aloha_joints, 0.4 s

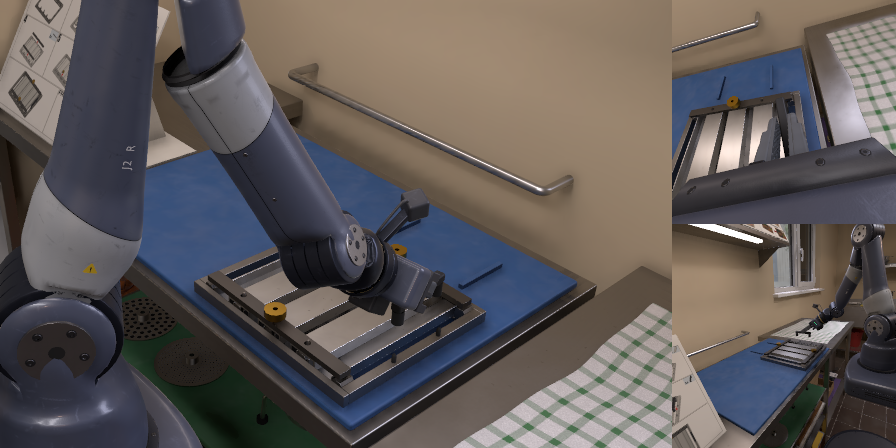R joints 28 23 128 122 33 30, 460 -95 116, 80 10 -59, 13 -99 1, 13. Torso joints 522. Base. Camera -200 -623 694, 60 61 -51, 73 -68 5
[0.488, 0.393, 2.239, 2.134, 0.583, 0.526, 0.12, 0.522, 0.000, 0.000, 0.000]

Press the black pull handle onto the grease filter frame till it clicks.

[0.492, 0.480, 2.293, 2.446, 0.633, 0.277, 0.00, 0.522, 0.000, 0.000, 0.000]
